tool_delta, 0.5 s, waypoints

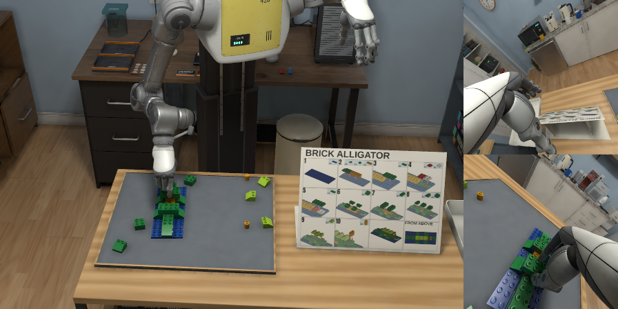R -190 1157 1412, 0 100 0, 2 0 -100, 14, tips 15 29 134, 16 71 135, 7 48 68, -11 47 60. L 325 670 1413, 0 100 0, -36 0 93, 104, tips 9 10 133, 25 -112 135, 6 -113 135, -11 -113 131. Base. Camera 1222, 0 58 81, 100 -1 0

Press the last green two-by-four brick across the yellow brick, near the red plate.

R499502504499498503486t502529490i504471489m500500500r500499500 L500500500500500500500 B500500500
